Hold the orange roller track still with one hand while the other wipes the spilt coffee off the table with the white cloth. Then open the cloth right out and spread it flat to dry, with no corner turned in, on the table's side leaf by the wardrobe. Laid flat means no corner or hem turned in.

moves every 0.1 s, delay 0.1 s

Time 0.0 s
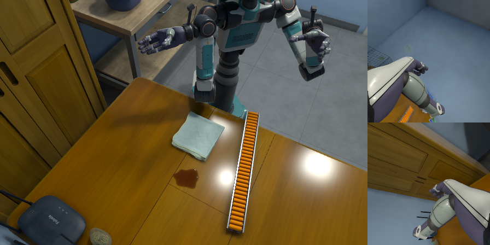C555 R474656440445486418420539547093t515490622i521603619m504605623r487605619l472601598e527734453 L609652432418487444443523579093t515510622i521397619m504395623r487394619l472398598e665739494

hold
Rt507504501i500503499m500501500
Rt534523501i501509496m500510498r500504498
Rt556553489i503523487m500522492r498514493l497504497
Rt553579469i505530479m500532485r497523486l494509493
Rt518589454i505527478m501531481r496529478l491515487
Rt488570459i503515485l491515485
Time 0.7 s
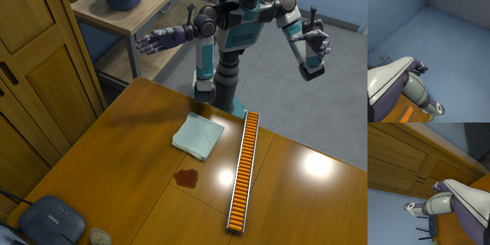C555 R474656440445486418420538547066t577549607i525629604m504631613r485622610l468608595e527734453 L609652432418487444443523579093t515510622i521397619m504395623r487394619l472398598e665739494

Ri501507492m500510491
Rt488512493m500507492r499506493
Rt492504500
hold
Li501500500r500508502l500502501
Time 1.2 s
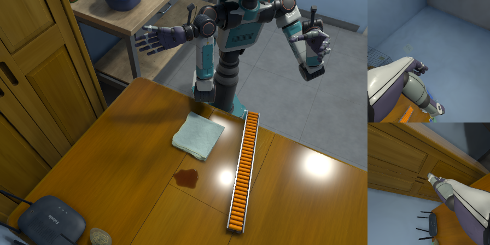C555 R474655440445486418420539547027t558603574i527640592m504649597r483641593l460620581e527734453 L609652432418487444443523579093t515510622i521397619m504395623r487394619l472398598e665739494

Li502500500m501500500r500536501l501519507
Lm502500500r501558485l504543503
Li502500500r503562465l509561482
Lr504541461l509550468
Lr503518470l507528470
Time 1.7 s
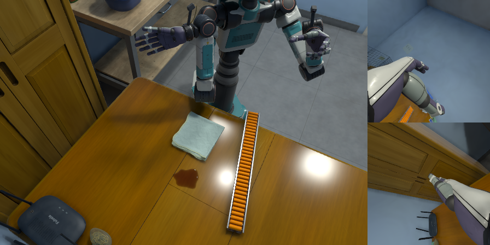C555 R474656440445486418420538547026t556604574i527640592m504650597r483641592l460620581e527734453 L609652432418487444443523579093t515510622i524397619m506395623r489458600l477451597e665739494

Lr501505486l503509483
Ll502502494
R501497494500500502500 L498501499499501498500t500496500i500503501m500504500r500501497l501501497
R503493483500499506500 L495505498498503494500t500495501i500502501m500502501l501500498
R504491474500499508500 L491509496498505490500t500482502i499508502m500509501r500501496l502501497
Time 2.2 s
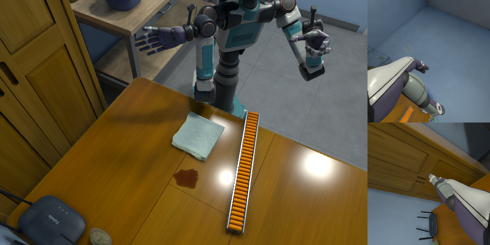C555 R474654436446484417419535546026t556604574i527640592m504650597r483641592l460620581e526735453 L608653432416490446446527579093t515507622i524399620m506397623r491469579l481468571e666739495

R505489471500499509500 L488511494497506486500t500498500i500501500m500502500r500500499l501500500
R505489471499499510500 L488512493495507484500t500496500i500501500m500502500l501500500
R505489471499499510500 L488514493495507484500t501484499i500509502m500510500r500501497l501500498
R505489470500499510500 L488514493495507485500t500504499i500499500m500499499r500500501l501499500
R505488470500499510500 L488515493494508485500i500498500r500500501
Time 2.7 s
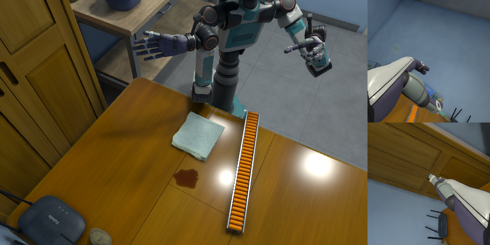C555 R477648421450475417413521545026t556604574i527640592m504650597r483641592l460620581e523737456 L601660428411509456464545582073t516493623i524405621m506405624r491469576l482468569e676733498

R505489470499498509500 L489516493494508485500
R505489471499498509500 L490516493494507485500l500500501
R504492470500499510500 L489516492494507485500
R502495470500499511500e483501503 L489517492494507485500
R500499470500497511500e480503506 L490518492493507485500
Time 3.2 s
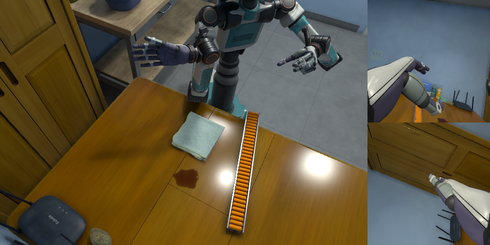C555 R479643404458467416410504544026t556604574i527640592m504650597r483641592l460620581e516737456 L595670424411530467491561579089t515505622i524400620m506400622r491469578l482468570e685723499

R497503471500496510500 L490518493493508485500
R496506472500495510500 L490518493493508485500
R495509471500495511500 L490519492493508485500
R494510471500496511500 L490520492493508485500
R494511472500496510500 L490520493493508485500e497487491
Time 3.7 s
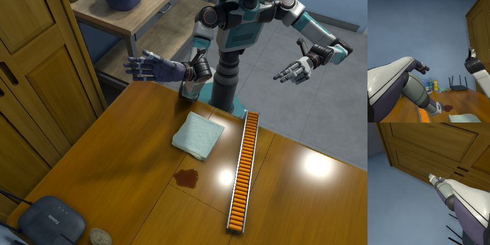C555 R477646385473459413408483536026t556604574i527640592m504650597r483641592l460620581e506739461 L589683420419552475524570567089t515505622i524400620m506400622r491469578l482468570e688712497

R495512473500495510500 L490520493493508485500
R495513474500495511500 L490520493493508485500
R495513478500495510500 L489521493493509486500
R496512483501494509500 L490520494492509486500
R496511488502493509500 L491520494492509486500
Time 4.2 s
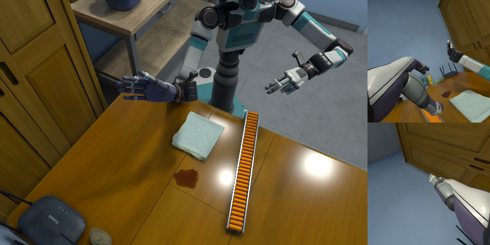C555 R475652373489456411410467528026t556604574i527640592m504650597r483641592l460620581e497740465 L584694416430568478550568553089t515505622i524400620m506400622r491469578l482468570e682711490

R496511492503493508500 L490521494493510486500
R496511493504493508500 L490522494493510487500
R497511493504493508500 L491522493492509487500
R497511494503492508500 L492522493492509486500
R497512494503492508500 L492522493493510487500
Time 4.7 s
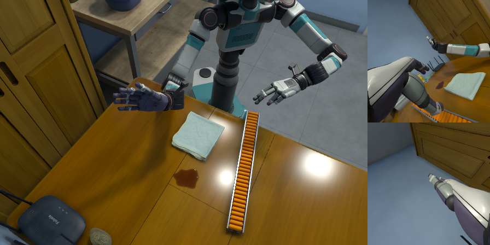C555 R474660367510463408414450511026t556604574i527640592m504650597r483641592l460620581e487740472 L579708412448582479577557529089t515505622i524400620m506400622r491469578l482468570e673712484

R497513495504493508500 L491522493493510487500
R497512495504493508500 L492522493492510487500e486494489
R497512494503493508500 L492522493492510487500
R497511494503493508500 L492522493493510487500
R498511495502493508500e499502502 L493522492493510487500
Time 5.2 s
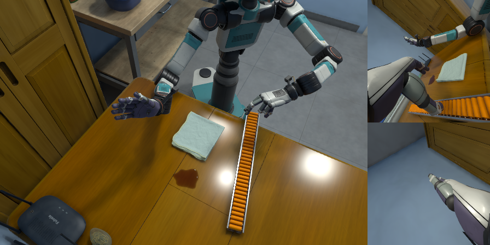C555 R473667364526471408422438497026t556604574i527640592m504650597r483641592l460620581e482739477 L575720408462589475591540507089t515505622i524400620m506400622r491469578l482468570e664710477

R498509497502493507500e502502500 L493522493492510487500
R498508497503496504500e503502499 L494522493492510487500
R499503498e502501499 L494521492492510487500
L494520492493510488500
L494520492493509488500
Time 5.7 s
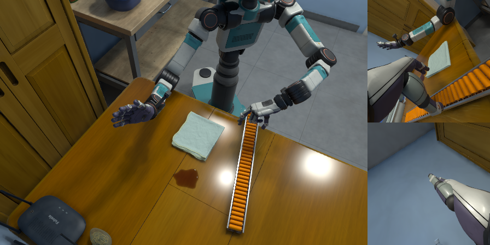C555 R473671362536477409428432489026t556604574i527640592m504650597r483641592l460620581e483740476 L572733403479592467597516484089t515505622i524400620m506400622r491469578l482468570e654707472

R500499501 L495516494494508489500
L497511496495506492500
L499507498497503496500
L500503499499501498500
hold
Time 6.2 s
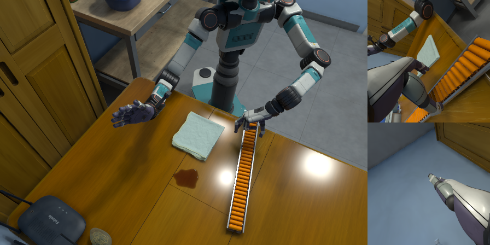C555 R473671362536477409428432489026t556604574i527640592m504650597r483641592l460620581e483740476 L571740400489591461596500472089t515505622i524400620m506400622r491469578l482468570e649706470

hold
hold
hold
hold
R500499501
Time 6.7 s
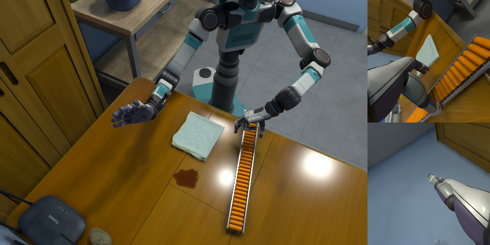C555 R473671362536477409428432489026t556604574i527640592m504650597r483641592l460620581e483740476 L571740400489592461596500472089t515505622i524400620m506400622r491469578l482468570e649706470

hold
hold
R501498501
R507496500501498502500
R522492499502493506500
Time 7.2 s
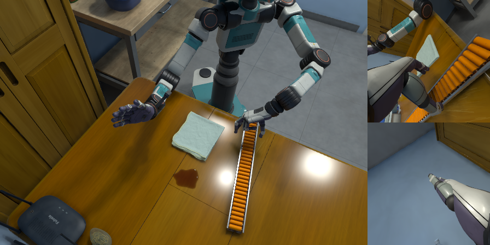C555 R474670362537478410429431487026t556604574i527640592m504650597r483641592l460620581e484741476 L571740400489592461596500472089t515505622i524400620m506400622r491469578l482468570e649706470

R542487500504488511500
R560489502507483516500e483483500
R574498503512480520500e473474503
R577513508518481524500e473471504
R574530512524484526500e473468505
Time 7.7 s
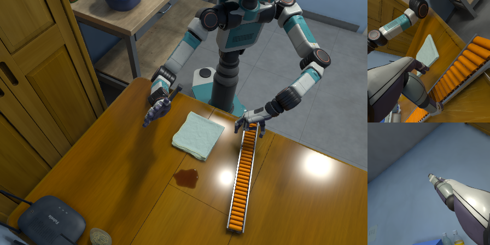C555 R504669363563505423457419459026t556604574i527640592m504650597r483641592l460620581e475730476 L571740400489592461596500472089t515505622i524400620m506400622r491469578l482468570e649706470

R561547515529490527500e471465507
R539561518531498527500e472463509
R516568521530506526500e473463512
R494565524527513524500e476462513
R478557525522518521500e479466515
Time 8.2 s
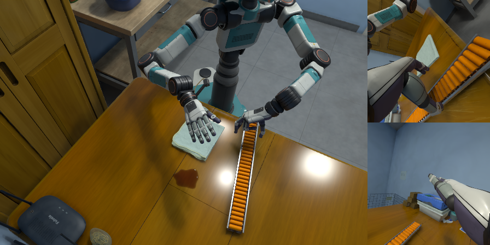C555 R525705374543575450492448415026t556604574i527640592m504650597r483641592l460620581e461711481 L571740400489592461596500472089t515505622i524400620m506400622r491469578l482468570e649706470

R468545524517520518500e483471515
R465535523512519514500e487477514
R469523519507516511500e490480511
R477514514504512508500e494486507
R487506508502507505500
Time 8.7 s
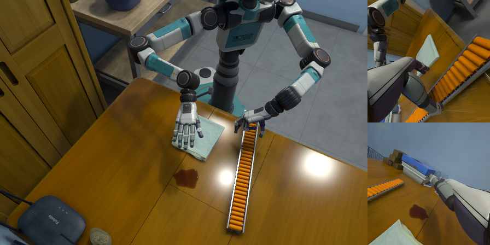C555 R507723385508591458474462411026t556604574i527640592m504650597r483641592l460620581e454699488 L571740400489592461596500472089t515505622i524400620m506400622r491469578l482468570e649706470

R495502504
hold
hold
hold
R505506508501502501500 L502504500
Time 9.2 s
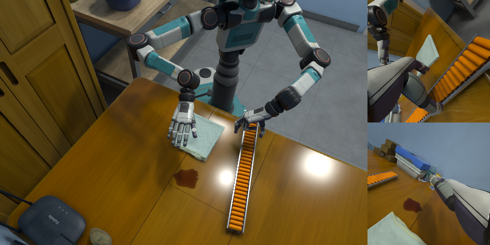C555 R506724386505591459473462412026t556604574i527640592m504650597r483641592l460620581e454698489 L571740400489592461596500472089t515505622i524400620m506400622r491469578l482468570e649706470

R511515516501504502500 L503508499
R516522522502506503500 L504510499500500501500
R519525527503508503500 L503510500
R521527530503509503500 L502511500
R521529530503508503500 L501511500
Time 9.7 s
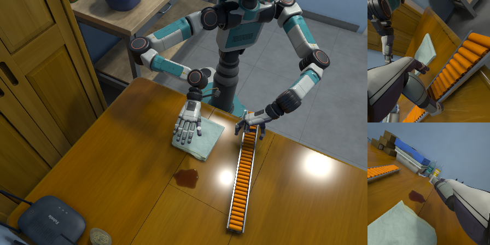C555 R513734397497592462465464414026t556604574i527640592m504650597r483641592l460620581e457707486 L572745400488591461596501472089t515505622i524400620m506400622r491469578l482468570e649710471

R520529529503508504500 L501510500
R521528530503509504500 L500510500
R521528530503509503500 L500511501
R520529528503508503500e523530489 L500510501
R517528524503506503500 L500505500
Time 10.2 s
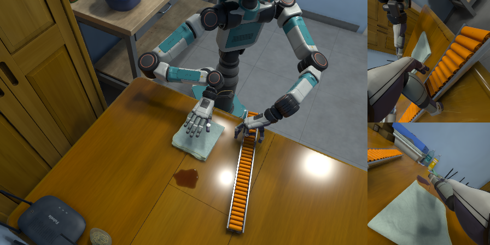C555 R526752415485594469452465420026t556604574i527640592m504650597r483641592l460620581e468724480 L572752400488591461596501472089t515505622i524400620m506400622r491469578l482468570e649713472

R513527518502505503500 L500501500e502497500
R506525510
R502523503
R500519500
R499516500
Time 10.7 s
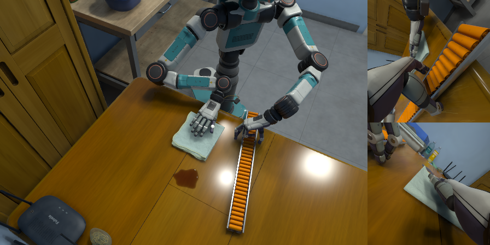C555 R529766420481594471449465421026t556604574i527640592m504650597r483641592l460620581e472732480 L572752400488591461596500472089t515505622i524400620m506400622r491469578l482468570e649712472

R500508500
hold
Rm500498502
Ri500498502m500498503r500499502
R500502500 Lt500498500i500502500m500503500
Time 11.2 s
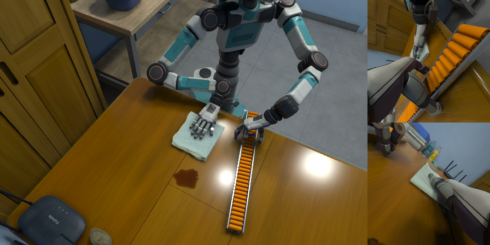C555 R529767420481593470449464422027t556604574i527641591m504651595r483642591l460620581e473733481 L572752400488591461596501472089t515505622i524400620m506400622r491469578l482468570e649712472

Rm500498504 Lt500495500i500505501m500506500
R500502501r499498502 Lt500492500i500508502m500510500
Rm500497504 Lt500490500i500507502m500511500
Rr499498503 Lt500489500i500508502m500511501
Ri501498503m500498502 Lt500490500i500509501m500511500
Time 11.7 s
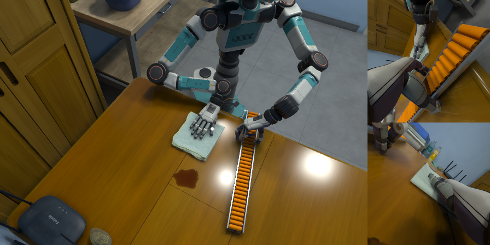C555 R529767420481593470449464422027t556604574i527641591m504651596r482642592l460620581e473733481 L572752400488591461596501472071t515496622i524408622m506411623r491469578l482468570e649712472

Lt499500500i500510500m501507500
Ri501497503m500497503 Lt500505500i500510500m501505500
Rm500496504 Lt500502500i500498500m500501500
Rm500496505 Lt500494500i500497501m500503500r500500498l501500499
Lt500487500i499500501m500505499r500501496l502501496
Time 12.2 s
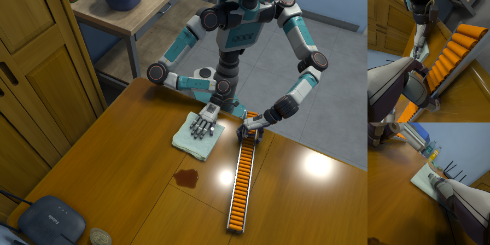C555 R529767420481593470449464422026t556604574i527640592m504650596r482642593l460620581e473733481 L572752400488591461596501472062t515494622i524416623m506419623r491469578l482468570e649712472

Lt500485499i499505500m500508499
Lt500486498i499507499m500510498r500501496l502501496
Rr500498501 Lr500501496l502501496
Ri500498503r500498501 Li500505500m499511498r500501496l501501496
Rm501496505 Lr500501496l501501496
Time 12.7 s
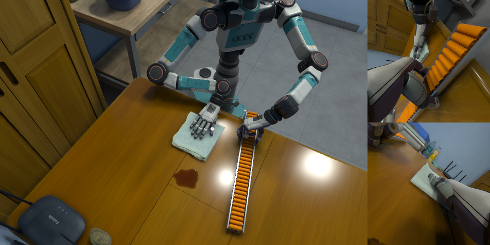C555 R529767420480593469449464422026t556604574i527640592m504650596r482642593l460620581e473733481 L572752400488591461596500472056t516490622i523419623m507419623r492470574l484469564e649712472

Lr500501496l501500497
Lr500501496l501500497
hold
Lr500501496l500500498
Rm500495505 L500498500
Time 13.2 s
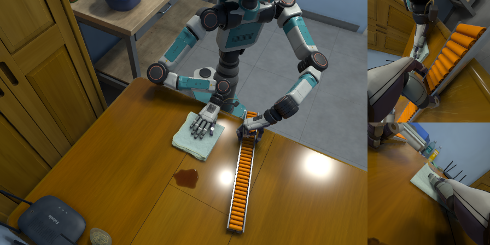C555 R529767420481593469449464422026t556604574i527640592m504650597r483641592l460620581e473733481 L572752400488591461596501472056t516490622i523418623m506419623r492472569l484470559e649712472

Lr500500496l500499499
Rr499499502
hold
Rr500498503
R500504501 Lt498488499r500500497l500499500
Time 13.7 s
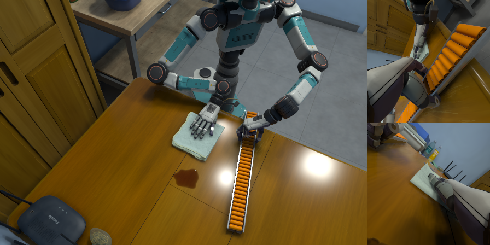C555 R529767420481593469449464422026t556604574i527640592m504650597r482641593l460620581e473733481 L572752400488591461596501472056t516490622i523418623m506419623r492472566l483469557e649712472

R500505501m501496505
R498506495503498499500r500499502
R494507484503495499500
R490506474503493498500i501498503m501495506
R488506469504492498500m501494506
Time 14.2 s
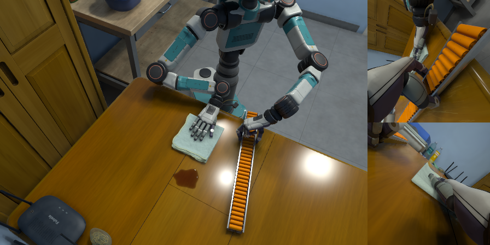C555 R527768415481593468453463420027t556604574i527641591m504651596r482642592l460620581e470730481 L572752400488591461596500472057t515491623i523419623m506420623r492472564l483468556e649712472

R487507466504491498500r500499502
R487507466504491498500m501494507
R487507466505491498500t499500500m501494507
R488508466505491498500i501497504m501493508
R488508467505491498500
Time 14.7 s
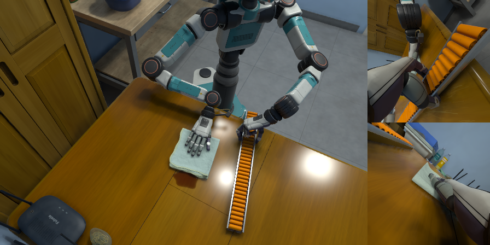C555 R520768395487593466468463413027t555604574i527641591m504651595r482643592l460620581e467725481 L572752400488591461596500472057t515491623i523419623m506420623r492472564l483468556e649712472

R488508466505491498500t500499501r499498502
R490509465505493498500t501499501i501496504
R493509466505496498500m501492509r499497503
R495509465r499496504
R496509465
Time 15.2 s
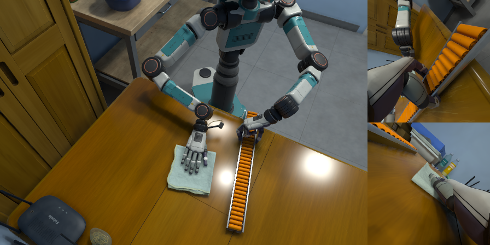C555 R516768376490593465476464410027t556604574i527641591m504651596r482642592l460620581e470725476 L572752400488591461596500472057t515491623i523419623m506420623r492472564l483468556e649712472

R492510467505499499500t500500501i500496504r499496504
R486510472505498499500m501492509
R478510483506498498500
R469510498506498498500t499500501i500496504
R468510513506498499500t500499501i499496505m499492509r499496504
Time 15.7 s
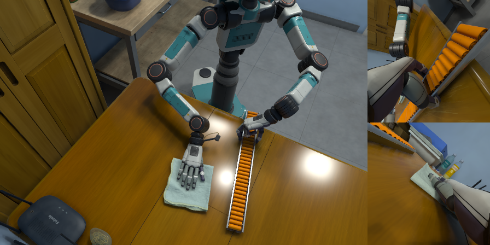C555 R510768364492593464480463409026t557604574i528640591m507650596r484641592l460620581e472724474 L573752400488591461596501472057t515491623i523419623m506420623r492472564l483468556e649712472

R477510526506499499500i498495506m496491509r498496504
R495511529505500498500t499500501m495491510r498496505
R514511525505499498500i497495506
R527511514505498499500t499500501m497491510r499495506
R534511500505498499500m499490511r501495506
